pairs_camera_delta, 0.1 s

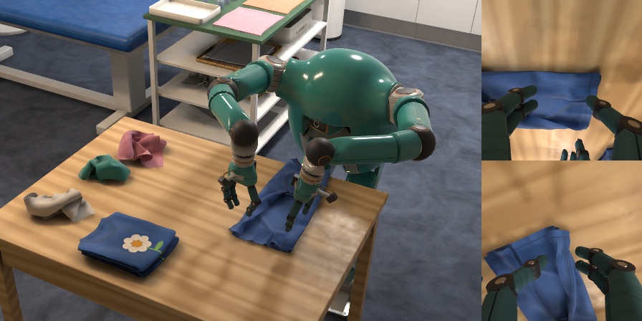R 1 127 1856, -3 84 54, -73 -39 57, 38, tips 0 -28 146, 12 27 146, -12 27 147. L 149 153 1830, -21 74 64, -46 50 -74, 70, tips 0 44 146, 12 -43 147, -12 -43 146. Base. Camera 1978, 2 -84 -55

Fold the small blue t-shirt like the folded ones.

R: position x=+2 y=-12 z=+2 rotation rx=-0.3 ry=+7.6 rz=+3.1 grip=+7 thumb thumb_x=+0 thumb_y=-3 thumb_z=+0 index index_x=+0 index_y=+3 index_z=+0 middle middle_x=+0 middle_y=+4 middle_z=+0 | L: position x=+4 y=-10 z=-1 rotation rx=-0.5 ry=+0.2 rz=-0.4 grip=-1 thumb thumb_x=+0 thumb_y=+1 thumb_z=+0 index index_x=+0 index_y=+1 index_z=+0 middle middle_x=+0 middle_y=+1 middle_z=+0
